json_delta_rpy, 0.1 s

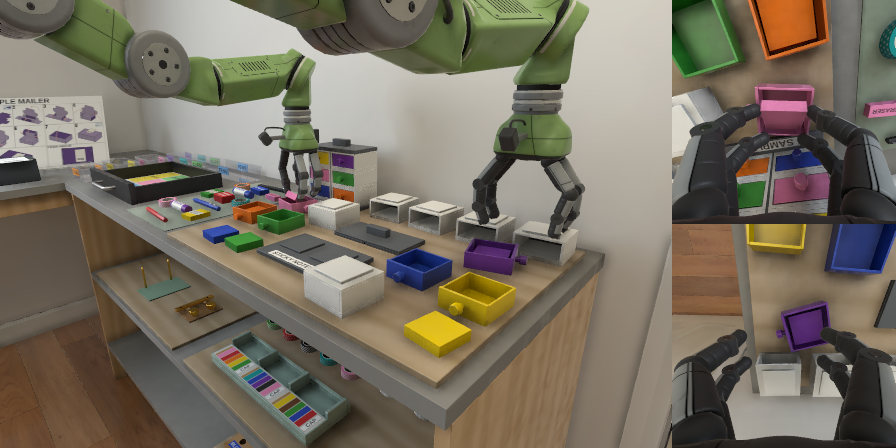R 641 -258 88, 0 0 -100, -5 100 0, 82, tips 18 -49 146, 18 49 147, -18 49 147, -18 -49 147. L 629 234 54, 0 0 -100, 22 98 0, 49, tips 18 32 147, 18 -33 147, -18 -25 145, -18 25 145. Base. Camera 56 -479 275, 66 69 -32, 72 -70 -2

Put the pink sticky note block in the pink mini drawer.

{"left": {"grip": 0.42, "middle": {"middle_x": 0.0, "middle_y": -2.1, "middle_z": 0.2}, "ring": {"ring_x": 0.0, "ring_y": 2.1, "ring_z": 0.2}}}
